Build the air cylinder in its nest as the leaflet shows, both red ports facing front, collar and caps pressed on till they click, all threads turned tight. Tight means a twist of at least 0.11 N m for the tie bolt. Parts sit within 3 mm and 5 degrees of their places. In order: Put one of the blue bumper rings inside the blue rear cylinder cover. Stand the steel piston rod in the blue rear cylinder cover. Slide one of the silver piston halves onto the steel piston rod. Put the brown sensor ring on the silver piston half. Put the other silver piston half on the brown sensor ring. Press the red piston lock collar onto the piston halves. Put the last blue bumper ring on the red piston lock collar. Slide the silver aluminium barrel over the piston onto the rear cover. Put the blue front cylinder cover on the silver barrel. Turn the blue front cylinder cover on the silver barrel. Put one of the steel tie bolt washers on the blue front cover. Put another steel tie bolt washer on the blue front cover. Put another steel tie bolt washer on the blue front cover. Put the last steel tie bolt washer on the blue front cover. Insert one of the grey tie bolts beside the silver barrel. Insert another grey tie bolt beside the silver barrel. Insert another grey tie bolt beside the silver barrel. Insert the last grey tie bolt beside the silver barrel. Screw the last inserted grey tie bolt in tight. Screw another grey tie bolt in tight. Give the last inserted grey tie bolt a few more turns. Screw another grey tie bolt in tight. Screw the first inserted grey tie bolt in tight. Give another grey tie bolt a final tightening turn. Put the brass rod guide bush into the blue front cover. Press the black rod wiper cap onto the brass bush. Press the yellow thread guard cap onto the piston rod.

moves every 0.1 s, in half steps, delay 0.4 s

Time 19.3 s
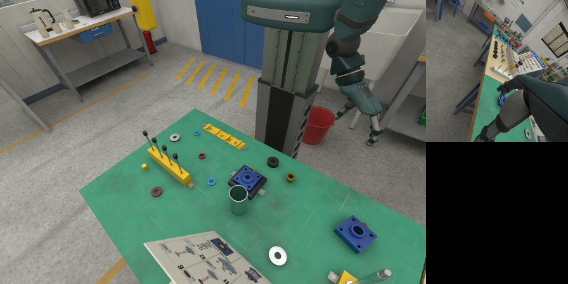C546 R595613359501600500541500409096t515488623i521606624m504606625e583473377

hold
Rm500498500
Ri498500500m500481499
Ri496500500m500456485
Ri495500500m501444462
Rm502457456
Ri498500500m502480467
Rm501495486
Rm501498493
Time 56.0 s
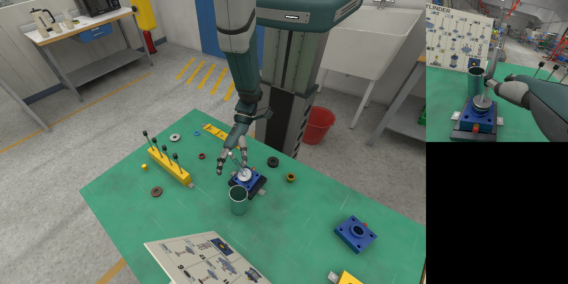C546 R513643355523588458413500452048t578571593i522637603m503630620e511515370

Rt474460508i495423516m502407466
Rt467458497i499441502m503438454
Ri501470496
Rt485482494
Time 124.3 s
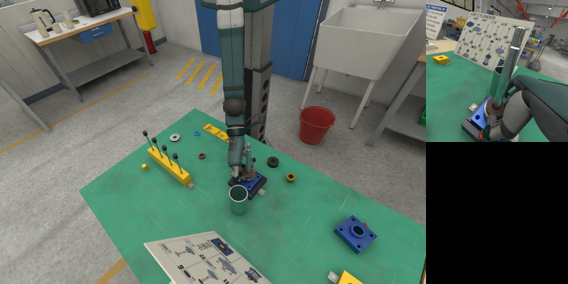C546 R517649347540588473444500417028t516517607i516576608m506544565e511525426

Rm500500502
Rm500500501
Rm500500501
hold
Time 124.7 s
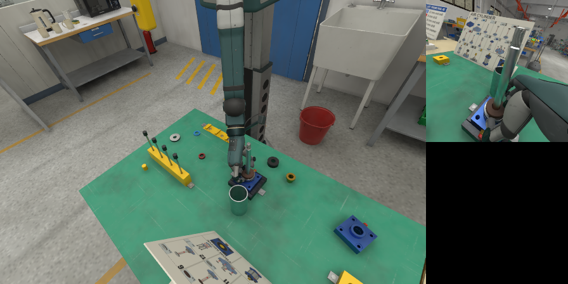C546 R517649347540588473444500417034t516513610i516580610m506543572e511525426

hold
R484484514500504500500t500498503i500503504
R462468530500508500500
R441466545500512500500
R429476561500514500500
R425494571500516500500
R423510577500516500500
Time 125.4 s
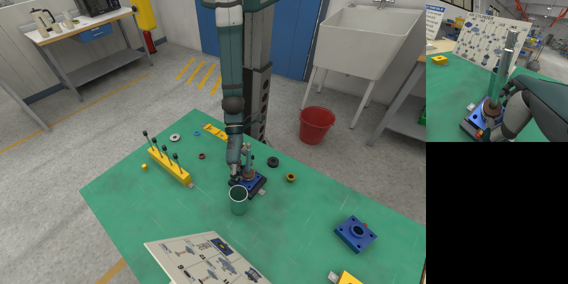C546 R515647349539588472443500418036t516512611i515582612m506544574e510523425

R421518579500518500500
R421518579500518500500
R421518579502520500500
R419518579502520500500
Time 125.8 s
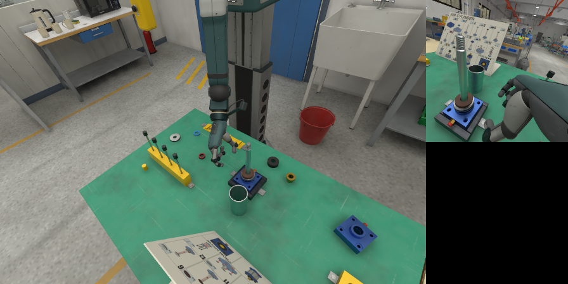C546 R502643360537588469436500423037t516511613i515583614m506544574e502514426

R419518579500522500500
R421518579500522500500
R421518581500524500500
R421518581500524500500
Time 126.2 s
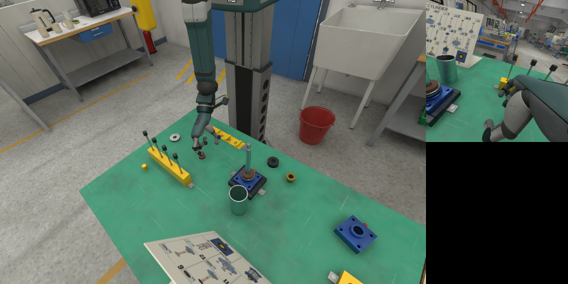C546 R482647379531588464424500435037t516511613i515583614m506544574e490515428

R419520581500526500500
R419518579500526500500
R421518579500526500500
R425516575500524502500
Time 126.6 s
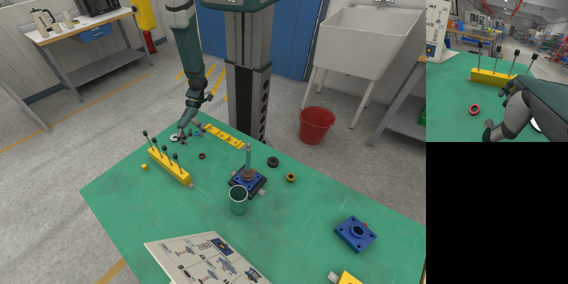C546 R466651396525588459414500449037t516511613i515583614m506544574e477518433

R439512561502520502500
R458510544502514500500
R476504524500508500500
hold
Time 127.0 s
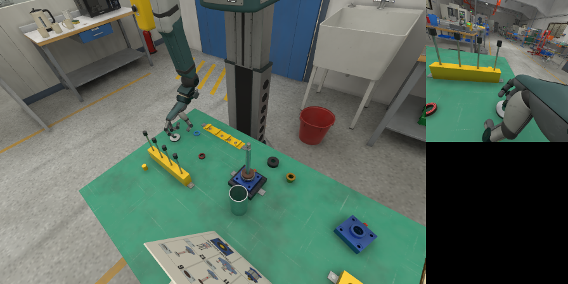C546 R449654412517587454406500466037t516511613i515583614m506544574e463522441

hold
hold
R500514484500496500500
R502528470500494500500
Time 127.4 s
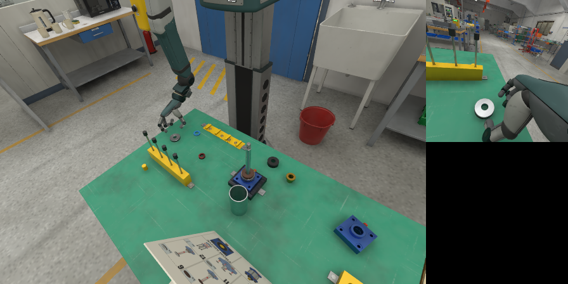C546 R441656419512587453403500474037t516511613i515583614m506544574e456524447

R504534468500494500500
R504528474500494500500
R502516488
R500504496
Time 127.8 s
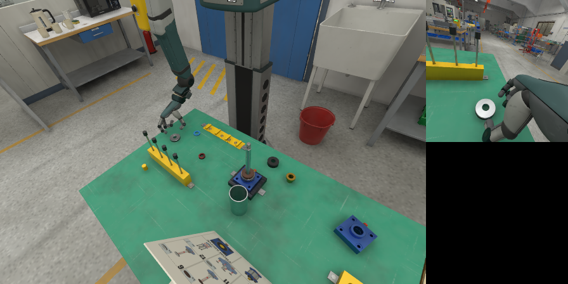C546 R441658417513588453404500473037t516511613i515583614m506544574e456525447

hold
hold
R502504498t500504496i500495494
R502508496t500505494
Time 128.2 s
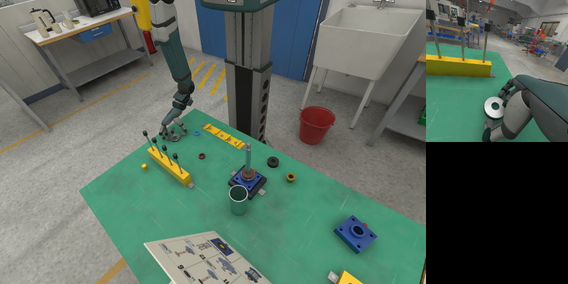C546 R442663413514588454405500470037t516511613i516583614m506544574e459530446

R502510496t500505495i500495495
R502508496500498500500t500504497i501496498
Rt500504499i500501500
R500502500t500501500i500500499
Rt500502500i500498500m500500499
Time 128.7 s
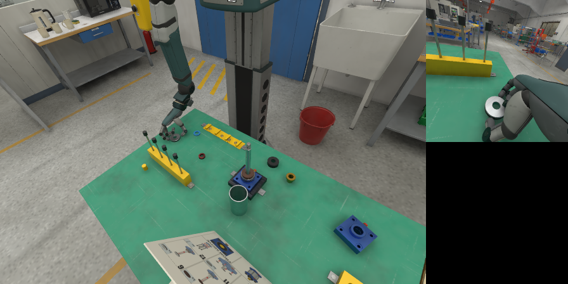C546 R442664412515588454405500470032t516514610i516579609m506544574e459531446

Rt500505499i500494499m500500497
Ri501495499
R500502500500500500500t500506499i501494499m500500497
Rm500500497
